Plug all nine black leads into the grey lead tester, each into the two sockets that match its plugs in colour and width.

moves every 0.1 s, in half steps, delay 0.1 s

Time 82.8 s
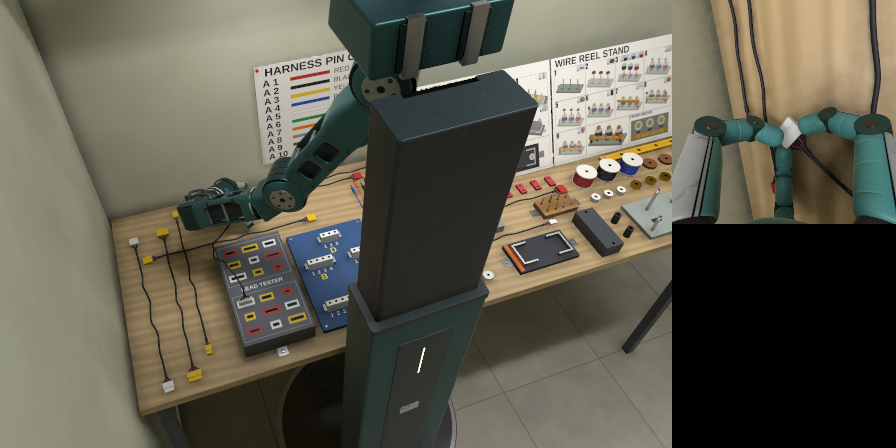C548 R437786514520587546467550420023t500490629i522513637m479512638e474710461

R498464498
R495444485494502499500
R491426470488502498500
R491418452480496498500
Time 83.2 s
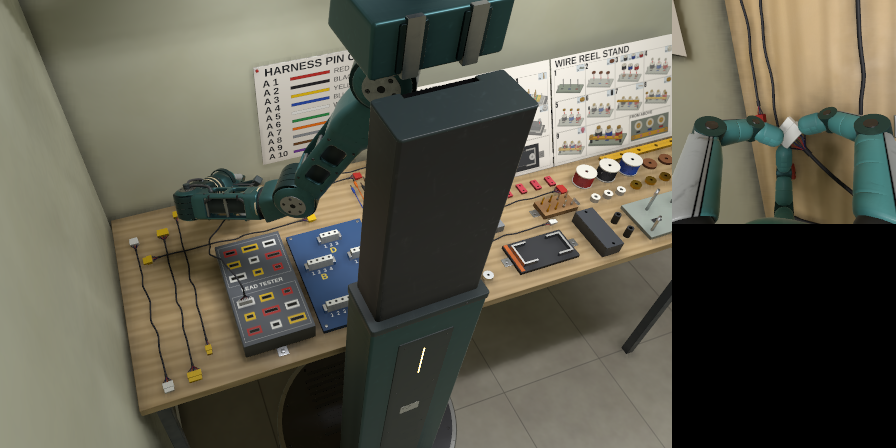C548 R436776512520588543466548419023t500490629i522513637m479512638e479713460

R493418436469490500500
R500428423461480503500
R505442418456472506500
R505458428462470505500
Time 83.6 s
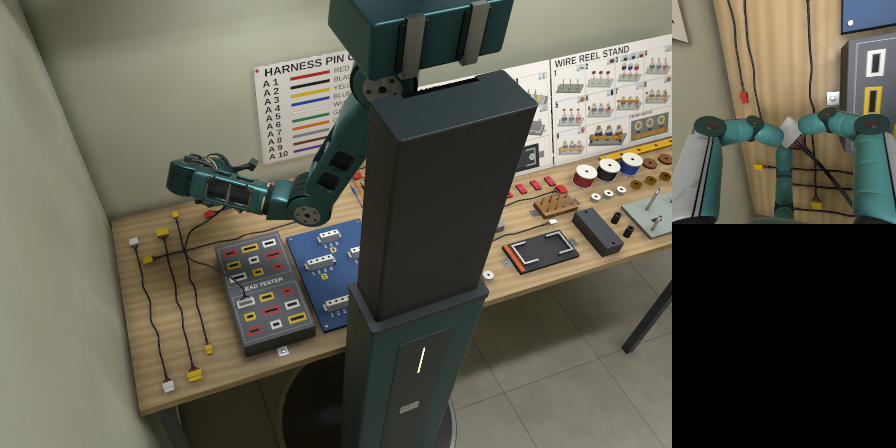C548 R435760497515596523475526407023t500490629i522513637m479512638e486716457

R506472446473474503500
R503488470486486501500
R500498490494496501500
R498500500
